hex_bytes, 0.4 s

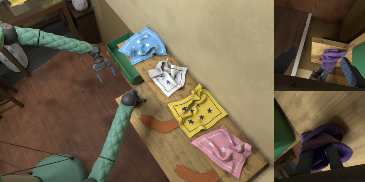R -44 1230 538, 10 88 46, 15 44 -89, 29. L -226 1214 694, 40 64 -66, 85 0 52, 95. Base. Camera 2079, -2 90 43, 100 2 0

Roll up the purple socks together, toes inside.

80282D7F07FD80D839B4B800800800800800800224800800800
